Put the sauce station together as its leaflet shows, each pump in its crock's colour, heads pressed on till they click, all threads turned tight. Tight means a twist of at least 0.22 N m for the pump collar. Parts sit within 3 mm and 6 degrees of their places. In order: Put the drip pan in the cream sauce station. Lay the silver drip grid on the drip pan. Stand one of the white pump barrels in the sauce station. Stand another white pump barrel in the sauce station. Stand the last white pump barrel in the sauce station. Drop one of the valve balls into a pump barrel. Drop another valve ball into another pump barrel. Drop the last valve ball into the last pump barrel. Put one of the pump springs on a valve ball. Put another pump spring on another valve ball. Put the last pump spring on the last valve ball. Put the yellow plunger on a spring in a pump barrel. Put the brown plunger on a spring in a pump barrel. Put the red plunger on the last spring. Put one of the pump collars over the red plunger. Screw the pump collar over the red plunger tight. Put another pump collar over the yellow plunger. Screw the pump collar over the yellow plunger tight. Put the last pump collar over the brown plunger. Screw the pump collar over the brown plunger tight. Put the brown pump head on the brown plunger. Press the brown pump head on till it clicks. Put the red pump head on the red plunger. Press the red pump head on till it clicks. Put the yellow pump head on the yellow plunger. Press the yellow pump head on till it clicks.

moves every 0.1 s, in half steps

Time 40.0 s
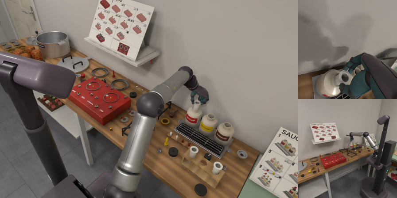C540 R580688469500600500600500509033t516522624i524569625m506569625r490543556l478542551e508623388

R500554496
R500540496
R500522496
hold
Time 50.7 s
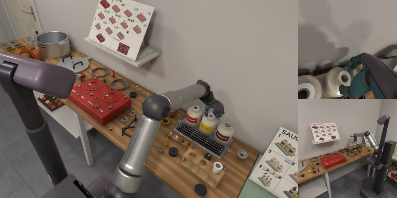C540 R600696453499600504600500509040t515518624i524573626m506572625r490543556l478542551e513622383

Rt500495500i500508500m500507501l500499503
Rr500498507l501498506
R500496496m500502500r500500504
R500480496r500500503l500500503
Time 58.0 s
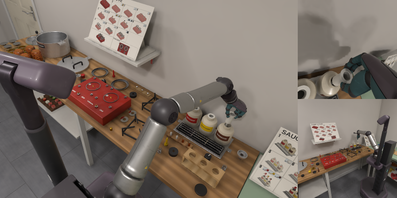C540 R619680437500600500600500509023t514526624i525565625m506563624r490543555l478542551e520622378

hold
R500502498
R500512496498500494500
R498522494497500488500e486492501
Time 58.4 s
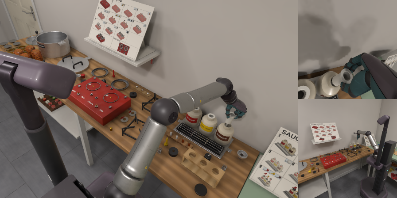C540 R619681437500600500600500508023t514526624i525565625m506563625r490543555l478542551e520622378

R498526494497500486500e486492503
R498522494e490496503
R500520496
R500522498
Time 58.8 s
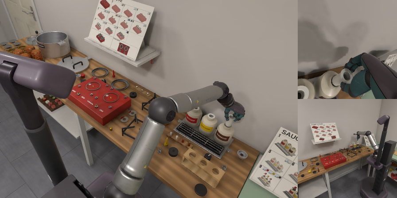C540 R619685436506600499599494508023t514526624i525565625m506563625r490543555l478542551e518621379

R498534498
R498542498
R498540498
R500530498
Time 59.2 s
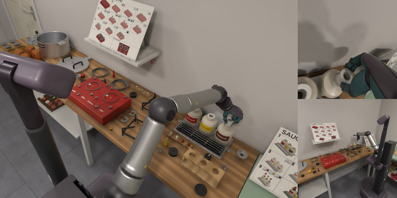C540 R619691436507600498599494509023t514526624i525565625m506563625r490543555l478542551e518622380

R500524498
R500522496
R498516496
hold
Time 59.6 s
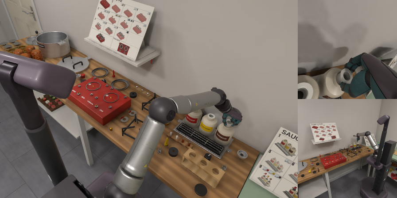C540 R619695436507600499599493509023t514526624i525565625m506563625r490543555l478542551e519623381

R498502498
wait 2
Rt502508498i499493498m500499499
R500500498t499500500i500499500m500499500
Rt500498500i500502500m500502500
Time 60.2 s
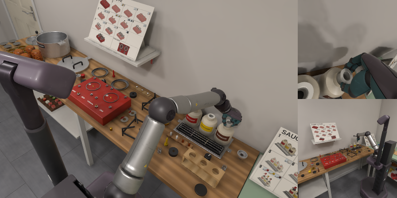C540 R619695436507600499599493508024t514525624i525565625m506563624r490543555l478542551e518623381

Rt500496500i500504500m500505500
Ri500504500
Rm500503500
hold
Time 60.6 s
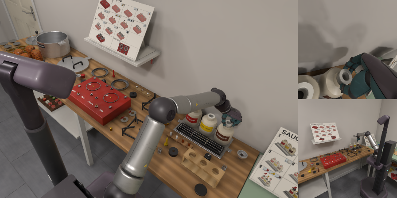C540 R619695436507600499599493508033t514521624i525570626m506568624r490543555l478542551e519623381

hold
Rt500498501i499503500m500505501r500499502l500499501
R500500498r500498506l501498505
R500502498t501496501i499505500m500507501r500498505l500499504
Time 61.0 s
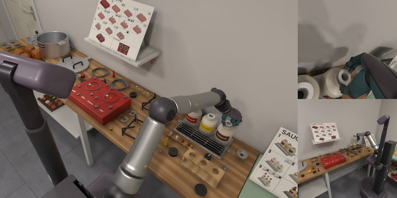C540 R619695436507600499599493508037t514520624i524572626m506571625r490542558l478541552e519623381

R498504498t501497500r500497505l500499503
R498504498t501499500r500498504l501498503
Rm501501500l501498503
Rr500500502
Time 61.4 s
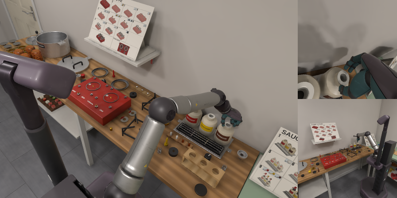C540 R619696436507600499599493508043t515517625i524575626m506575626r490539563l479539556e519623381

R500500498r500500502
Rr500501501l500501501
Rr500501501
Rr500501501l500501501
Rt500496500i500504500m500505500l500500501
hold
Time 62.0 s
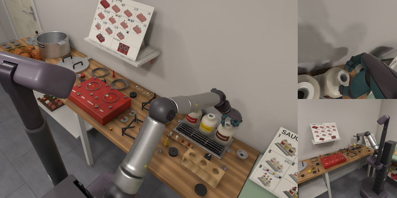C540 R619696436507600499599493508046t515516625i524577626m507578626r490540566l479539559e519623381

hold
hold
hold
R498480496t500508500i500494500m500493500
R495462492t500513500i500488500m500487500
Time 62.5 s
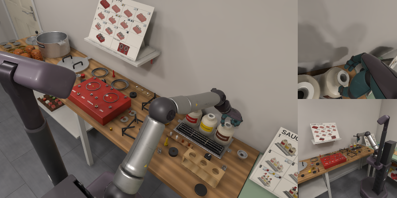C540 R619696436507600498599494508049t515515625i524578626m507579626r490540566l478539559e519623381

R480446475502500502500
R461446453t500507499i500496499m499497499
R441456428502500504500t500502500i500497500m500497500
R426468409t501507498i499495499m500495499r500500499
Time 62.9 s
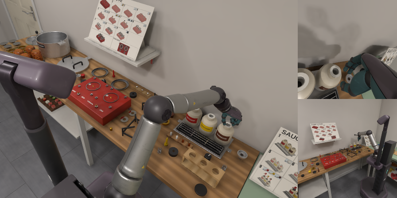C540 R613687429505600499600495508027t515527624i524568625m506569625r490540566l478539559e514617376

R418480400500498506500t500500501i500498500m500497500r499500500
R415490396500500506500t500499500
R413498394500500506500m500502500r500500501
R413504394502500506500
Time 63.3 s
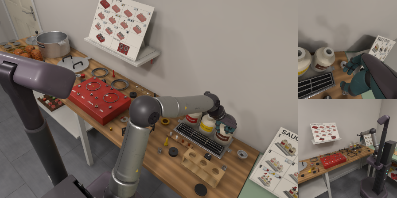C540 R600686413503600500600497509025t515527624i524566625m506567625r490540566l478539559e503607363

R413510396
R418514400502500506500
R431518415
R446518434
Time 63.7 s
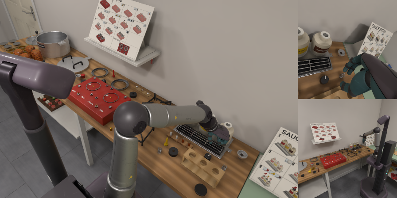C540 R588688398501600501600499509025t515527624i524566625m506567625r490540566l478539559e493601349

R467514460
hold
hold
hold
hold
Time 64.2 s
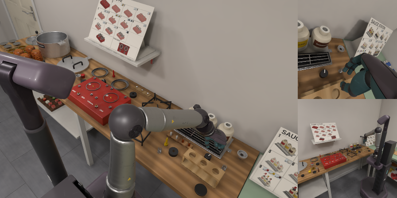C540 R585689395500600500600500509025t515527624i524566625m506567625r490540566l478539559e490600345

hold
B501507500
B503518500
B506532501
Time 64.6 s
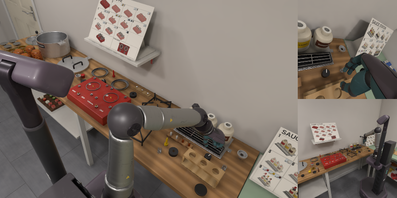C540 R582689398500600500600500509025t515527624i524566625m506567625r490540566l478539559e488600347

B508544501
B510553501
B511560501
B512563501
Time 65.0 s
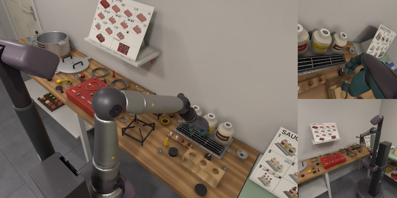C540 R569689414500600500600500509025t515527624i524566625m506567625r490540566l478539559e475600364

B512564501
B512562501
B511558501
B510550501
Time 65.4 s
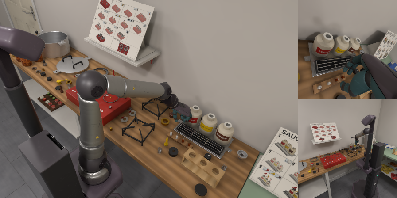C540 R550689437500600500600500509025t515527624i524566625m506567625r490540566l478539559e458600385

B507540501
B505528500
B503515500
hold
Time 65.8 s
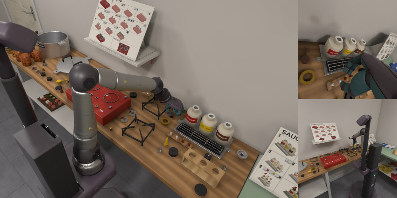C540 R543689446500600500600500509025t515527624i524566625m506567625r490540566l478539559e450600395

hold
hold
hold
hold
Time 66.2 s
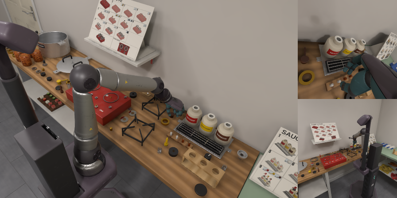C540 R544689445500600500600500509025t515527624i524566625m506567625r490540566l478539559e450600395

hold
hold
R476492494500500498500
R448488495500502496500
R413492506501502492500
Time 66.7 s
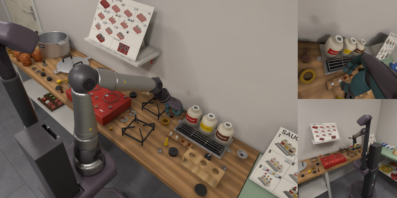C540 R541689445501600500600499509025t515527624i524567625m506567625r490540566l478539559e448599393

R388502527501502490500
R380516552501502490500
R383524572501502488500
R394530589501504488500
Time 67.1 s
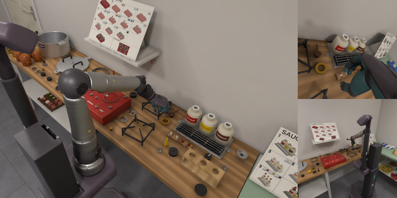C540 R524690451506600500599494508025t515527624i524567625m506567625r490540566l478539559e444599385

R403534602501504488500
R414536613501504490500
R422538619503502490500
R432538624503502490500
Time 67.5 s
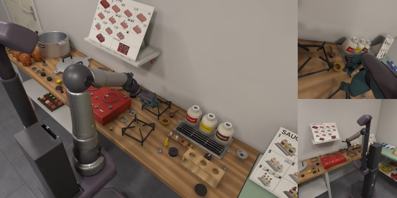C540 R509696468513599500599487506025t515527624i524567625m506567625r490540566l478539559e445600396

R440540626503502488500
R449540629501504488500
R455540631501504488500
R463540634501504488500
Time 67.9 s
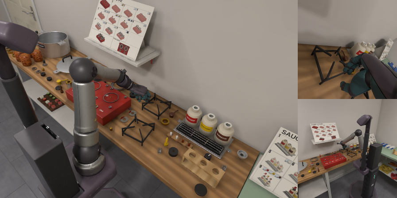C540 R501702489519598500598481504025t515527624i524567625m506567625r490540566l478539559e444605415

R469540636501502488500
R477540635501502488500
R483540635503502490500
R491540636503502490500
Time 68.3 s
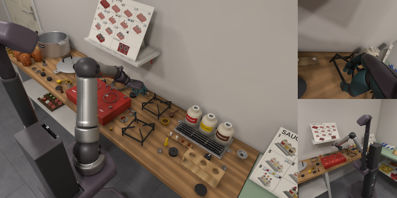C540 R497707508525597500597475503025t515527624i524567625m506567625r490540566l478539559e442616434

R497542638503502488500
R505542635501502488500
R512542627501502488500
R517538605501502490500
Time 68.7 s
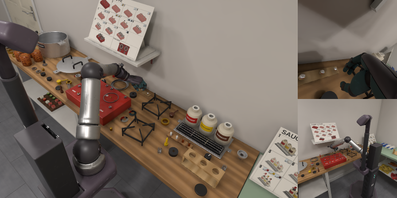C540 R497714530530595500595470501025t515527624i524567625m506567625r490540566l478539559e441633452

R517534581
R513522549
R509512523502500498500
R504502506
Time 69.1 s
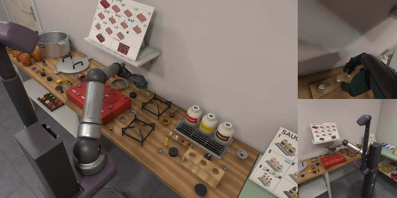C540 R499720543534594500594466500025t515527624i524567625m506567625r490540566l478539559e442645459

hold
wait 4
R502496496
hold
hold
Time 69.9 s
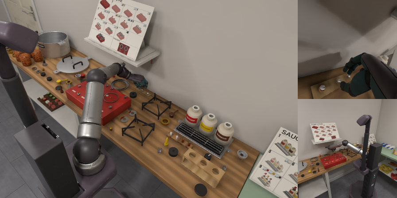C540 R499719543534594500594466500025t515527624i524567625m506567625r490540566l478539559e442645459

hold
R500498498
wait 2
R502504500501500508500
R506510504501500520500
R508518505500500532500
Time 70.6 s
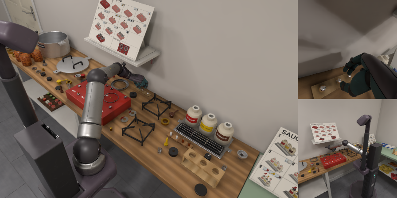C540 R500720544532595500595468500025t515527624i524567625m506567625r490540566l478539559e444646459

R508524505499500540500
R508524501501500540500
R506522498502500538500t500505500i500496500m500496500
R506516498502500530500
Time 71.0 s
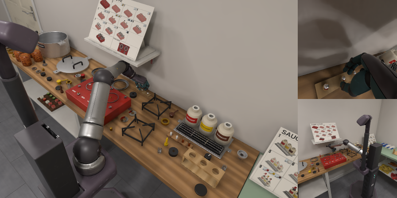C540 R500724544513599500599487500025t515527624i524566625m506567625r490540566l478539559e452646459

R504510498501498522500t500505500i500496500m500496500
R502506498t500504500i500496500m500495500
R500502498500500506500t500504500i500496500
Rt500504500i500496500m500495500
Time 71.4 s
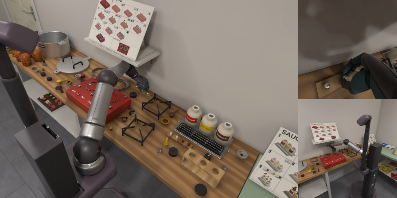C540 R500726545501600500600499501013t515533624i524561625m506561625r490540566l478539559e456646459

Rt500504500i500495500m500495500
Rt500499500i500495500m499500500
Ri500495500m500501500
Rt500504499i499499500m500498499
